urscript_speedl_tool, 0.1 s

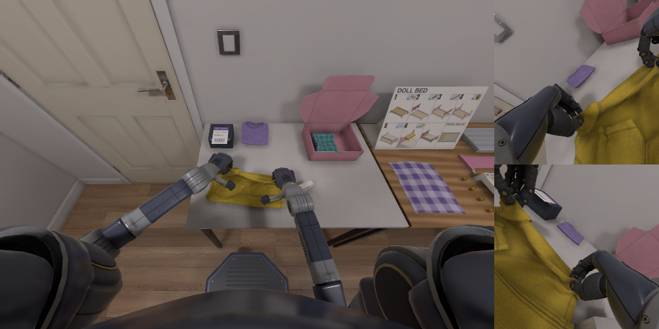R 131 673 364, -4 95 32, -10 -32 94, 0, tips 17 43 123, 24 57 126, 6 54 125, -10 43 56, -22 42 51. L -85 636 402, 10 96 25, -36 27 -89, 0, tips 17 -43 122, 22 -58 126, 4 -56 125, -13 -51 122, -27 -53 109. Base. Head 0 56. Camera 1486, 0 83 56, 100 0 0

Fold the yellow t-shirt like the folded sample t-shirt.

speedl(in_tool([0.001, -0.009, -0.003, -0.24, 0.03, -0.06]), a=5) # right
rq_move(255) # right
set_thumb([0.000, 0.000, 0.000]) # right
set_index([0.000, 0.000, 0.000]) # right
set_middle([0.000, 0.000, 0.000]) # right
set_ring([0.000, 0.000, 0.000]) # right
set_little([0.000, 0.000, 0.000]) # right
speedl(in_tool([0.014, 0.056, -0.014, 0.20, -0.11, -0.26]), a=5) # left
rq_move(255) # left
set_thumb([0.000, 0.000, 0.000]) # left
set_index([0.000, 0.000, 0.000]) # left
set_middle([0.000, 0.000, 0.000]) # left
set_ring([0.000, 0.000, 0.000]) # left
set_little([0.000, 0.000, 0.000]) # left
set_base([0.000, 0.000, 0.00])
set_head([0.00, 0.00])
